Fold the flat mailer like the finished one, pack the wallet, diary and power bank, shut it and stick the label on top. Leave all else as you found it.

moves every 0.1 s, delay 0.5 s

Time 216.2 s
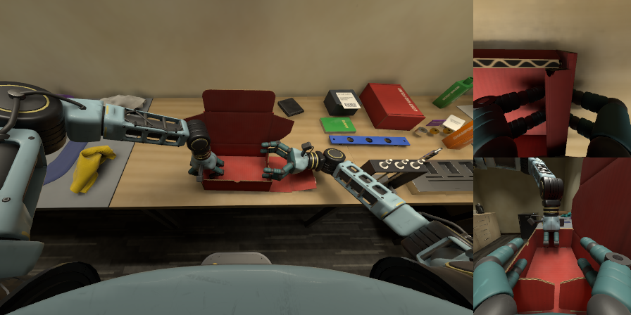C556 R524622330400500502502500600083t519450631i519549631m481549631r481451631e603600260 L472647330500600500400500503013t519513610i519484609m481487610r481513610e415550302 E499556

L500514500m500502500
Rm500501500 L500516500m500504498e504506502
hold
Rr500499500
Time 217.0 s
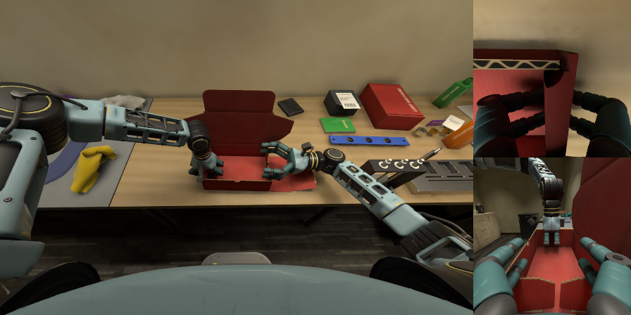C556 R524622330400500502502499600083t519450631i519549631m481551631r481452631e603600261 L472647331500600501400500503006t519512608i519490606m481491607r481512608e415551303 E499556

Rm500499500
L500502503
Rm500498500
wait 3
L500501501500500500500
Rm500501500
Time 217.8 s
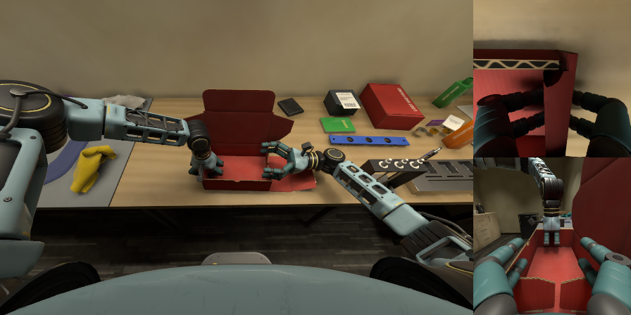C556 R524622330400500502502500600083t519450631i519549631m481550631r481451631e603600261 L472647331500600500400500503006t519512608i519490606m481491607r481512608e415550303 E499556

Rr500500499
hold
L500500501500500500500
Rr500501500
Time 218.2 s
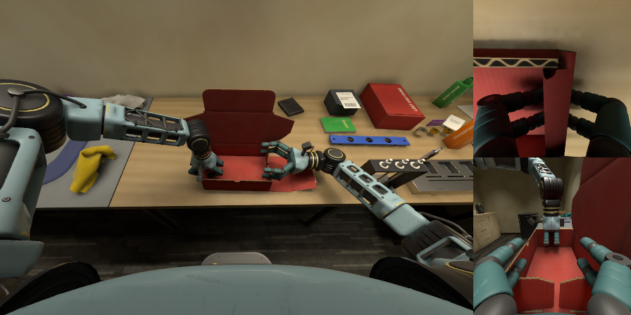C556 R524622330400500502502500600083t519450631i519549631m481548631r481450631e603600260 L472647330500600501400500503006t519512608i519490606m481491607r481512609e415550302 E499556

Rm500502500
hold
L500503501t500497498m500503498r500496497
L500510500500500499500t500499499i500500499m500501499r500499499
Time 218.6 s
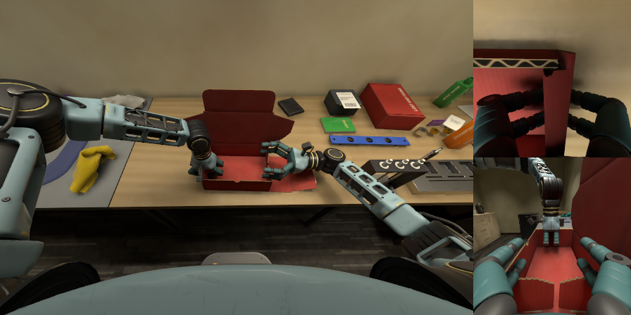C556 R524622330400500502502500600083t519450631i519549631m481548631r481450631e603600260 L472647330500600501400500503006t519512608i519490606m481491608r481512609e415550302 E499556

Rm500502500r500502501 L501516500499500499500t500501500i500499500m500499500r500501500
L500517500t500504500i500496500m500497500r500503500
Lt500503500m500497500
Lr500502500
Rr500499500 Li500499500
L499516500
Rm500499500 Li500500501m500498501
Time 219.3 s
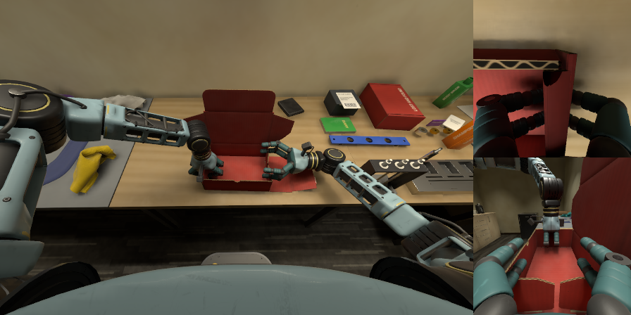C556 R524622330400500502502500600083t519450631i519549631m481549631r481451631e603600260 L472647330500600501400500503007t519512608i519490606m481490608r481512609e415550302 E499556

Rr500498500 Li500499502
Lm500498501
Rm500499500 Li500499502m500498501
Li500499501
Rm500499500
Rr500498499
Rm500499500
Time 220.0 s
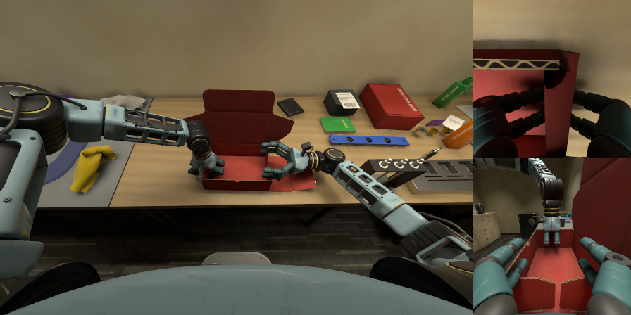C556 R524622330400500502502499600083t519450631i519549631m481550631r481452631e603600261 L472647331501600501400501503014t519515609i519486608m481486608r481515609e415551303 E499556

hold
Rm500499500
Rm500499500 L499517500
L499518500
hold
L499519500
Rr500498500
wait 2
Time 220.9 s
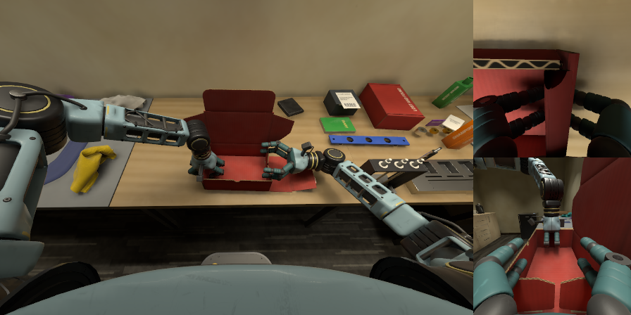C556 R524622330400500502502499600083t519450631i519549631m481549631r481451631e603600261 L472647331501600501400501503014t519515609i519485609m481485609r481515609e415551303 E499556

hold
L497519500499500503500
L496518500499500505500
L495518500499500506500
L495518500500500507500e511509504
L495518500500500507500e508513503
L495518500500500507500e508513503
L495518500499500506500e509512503
Le508510503
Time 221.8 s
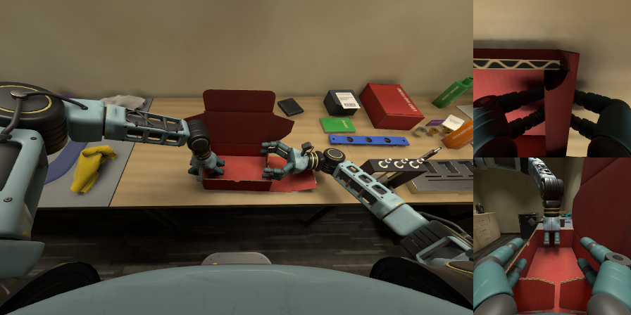C556 R524622330400500502502499600083t519450631i519549631m481549631r481451631e603600261 L472647331500600501400500503014t519515609i519485609m481485609r481515609e415551303 E499556

L497518500
hold
Rr500499500
hold
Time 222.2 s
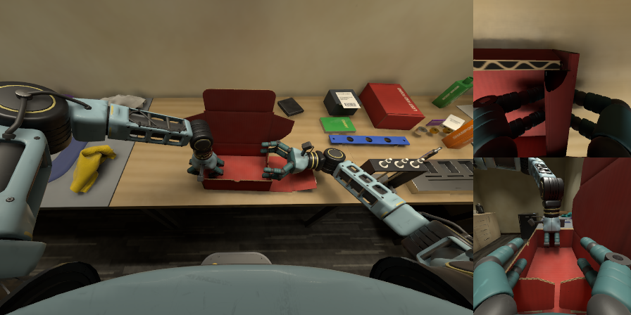C556 R524622330400500502502500600083t519450631i519549631m481549631r481450631e603600261 L471647331494600501400494503015t519515609i519485609m481485609r481515609e416551303 E499556

hold
Rm500500501 L497518500499500504500
L496518500499500505500t500500501
Rm500501500 L496518500499500506500
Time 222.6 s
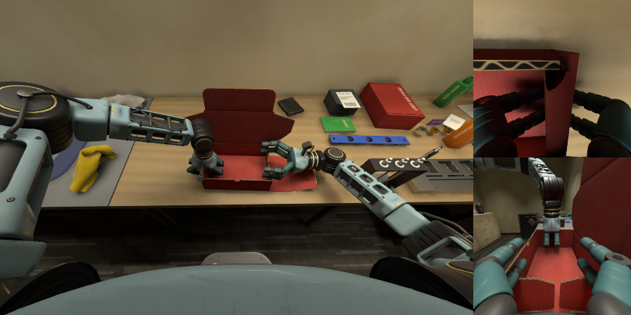C556 R524621330400500502502500600083t519450631i519549631m481549631r481450631e603600261 L471646331492600501400492504015t519515609i519484609m481484609r481515609e417551304 E499556

L495518500500499507500
L495518500500500507500m500501500
L496518500499500507500
Rr500499500 L496519500i500501500
Rr500499500 Lm500502499
Rr500499500
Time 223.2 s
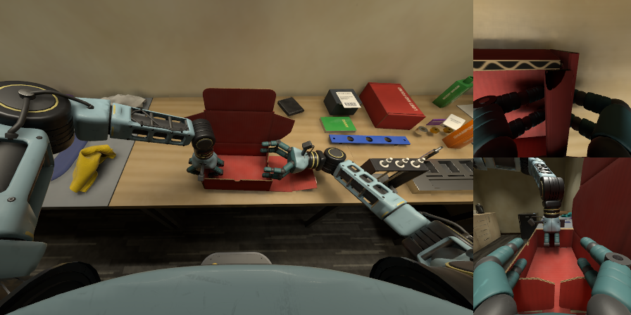C556 R524621330400500502502499600083t519450631i519549631m481549632r481450631e603600261 L471646331491600501401491504015t519515609i519484609m481484609r481515609e417551304 E499556

Rr500499500 Li500502500
Rr500499500
Rm500499500r500499500
Rr500500499 Lm500503499
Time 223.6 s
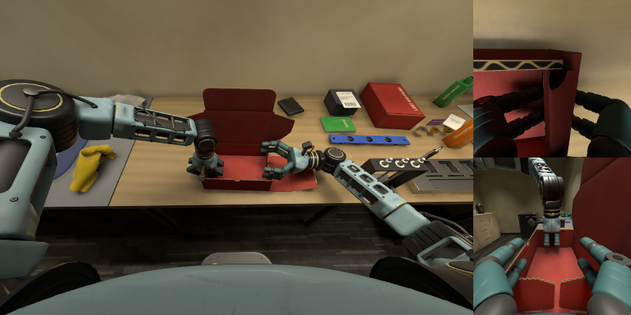C556 R524621330400500502502499600083t519450631i519549631m481550631r481451631e603600261 L470646331487599501401487504016t519515609i519483609m481483609r481515609e419551304 E499556

Li500503500
hold
Rr500499500
Lm500503499
hold
Rt500504501i500495501m500496501r500505501 Li500503499
Rt500509501i500488501m500489501r500513501
Rt500514501i500479500m500480500r500521500 Lm500504498
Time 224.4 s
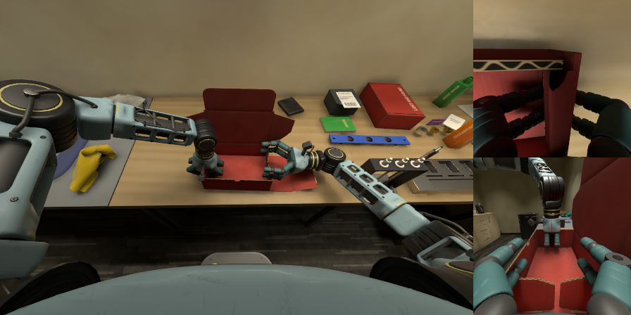C556 R524621330400500502502499600083t519450631i519549631m481549631r481451631e603600261 L470646331487599501401487504016t519515609i519484610m481484609r481515609e419551304 E499556

Rt500499500i500501500m500500499r500499500
hold
Rm500509499r500491499
Rm500507499r500492499
R500508502m500507499
Rm500507499r500493499
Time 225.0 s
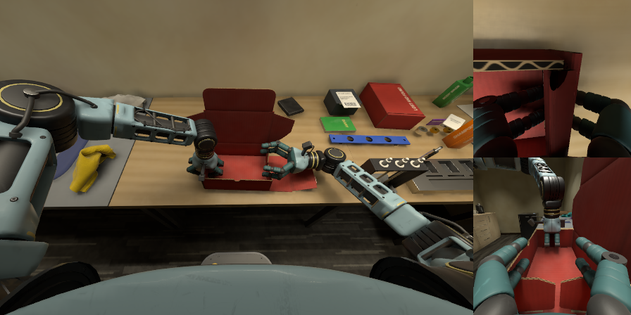C556 R524621330400500502502500600065t519458632i519540632m481543632r481457631e603600261 L470646331487599501401487503015t519515609i519484609m481484609r481515609e418551304 E499556

Rm500507499r500493499
Li500503498
Rm500507500r500492499
R499507502 L496516500t500506500i500498499m500498499r500506500
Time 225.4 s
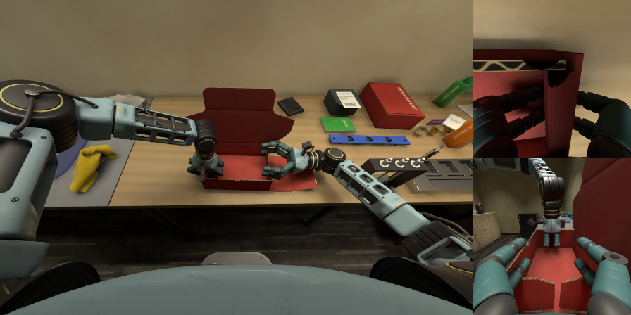C556 R524621330400500502502499600076t519453631i519546632m481544631r481456631e603600261 L470647331487599501401487503015t519515609i519484609m481484609r481515609e419551304 E499556

R499501502r500491499 L498515500499500498500t500515504i500487504m500487504r500515505
R501494502502499499500t500504498i500496496m500498497r500501495 L501514500499500494500t500524516i500472518m500472518r500525517
R508490503512493493500t500510489i500490488m500489489r500508490 L504512500499500489500t500518515i500473518r500520516
R517489504522487487500t500508491i500495493m500487488r500511490 L505510499499500488500i500480514m500481514r500515512
R523490504530482481500t500505491i500495491m500492491r500508491e509476521 L504502499499500492500t500505504i500474511m500475511
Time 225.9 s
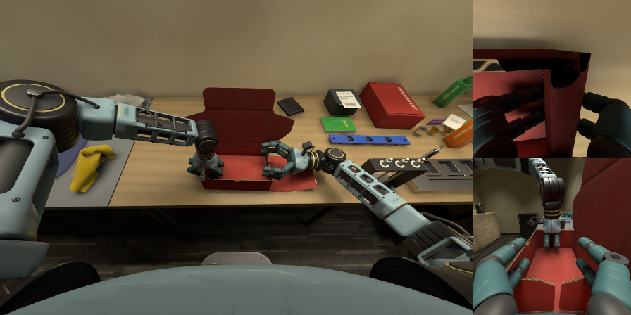C556 R524621330400500502502499600077t519453631i519546631m481548631r481455631e603600261 L470647331486599501401486503015t519515609i519484609m481484609r481515609e419551304 E499556

R527492503532480479500t500502500i500496499m500495500r500506499e510473520 L503494499i500471508m500472508
R528493502532479478500t500510498i500483495m500485498r500516497 L502494499t500502502i500473505m500474505
R527493498533479478500t500503499i500496500m500495499r500505499 Li500479502m500479502
R526494495533479478500t500508497i500488497m500487495r500512496 L501497497500500503500i500499500m500489500
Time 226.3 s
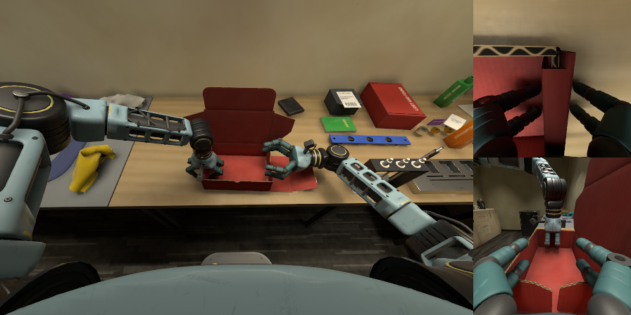C556 R526619329400504499498492600064t519460626i519540626m481543626r481457626e605598260 L471646331496600501400496504044t519538624i519478618m481477619r481537624e416551303 E499556

R525497493533479477500t500510496i500485495m500484493r500515494 Li500509499m500506499
R529505494533480477500t500495500i500508500m500507500r500493500 Li500512498m500512498
R534514495533480477500t500491500i500512500m500512501r500488501 L498500500500500501500m500513498
R539523496532480478500m500515502 L499500500500500501500i500505499
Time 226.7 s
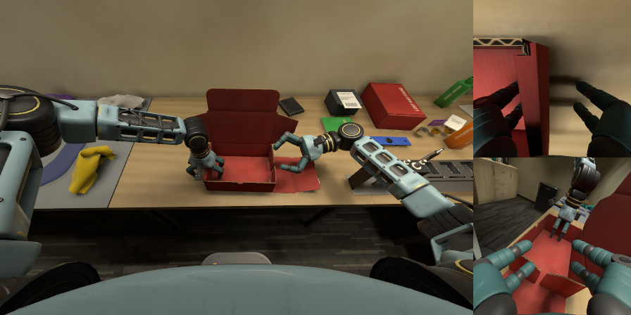C556 R535618328407531483471461587048t519467622i519531621m481532622r481469621e608591264 L472644329502600500400502504076t519542627i519450628m481451629r481542627e412551299 E499556

R542529495532479478500t500496499i500507499 L499500499500500502500
R544533495532479477500
R542533495531480478500
R530524496522486484500m500501500 L499500499501500501500
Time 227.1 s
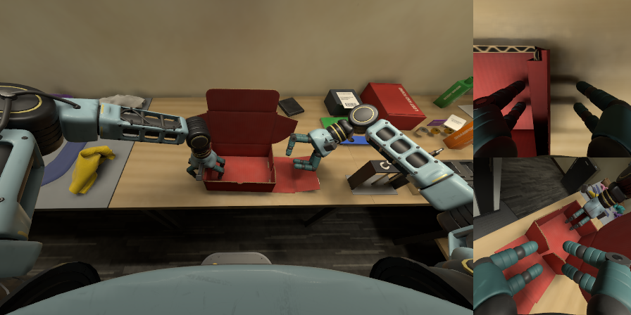C556 R544618327424562481440444557039t519470619i519526619m481525618r481475618e613584266 L472644329499600500400499504071t519542627i519455627m481453628r481542627e413550300 E499556

hold
R504504499504498497500 L499500499500500502500
R500501499
R499500499 L499504499500500501500
